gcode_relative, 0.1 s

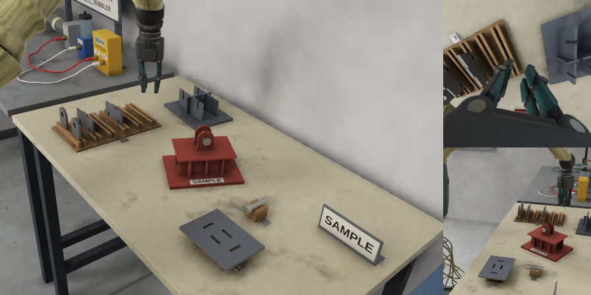R 831 -111 126, 0 -1 -100, 46 -89 1, 26. Base. Camera -286 -851 708, 79 34 -51, 44 -90 8

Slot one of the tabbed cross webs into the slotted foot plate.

G91 G1 X-9.6 Y7.7 Z-0.2 A-0.1 B-0.1 C3.9 S26.0
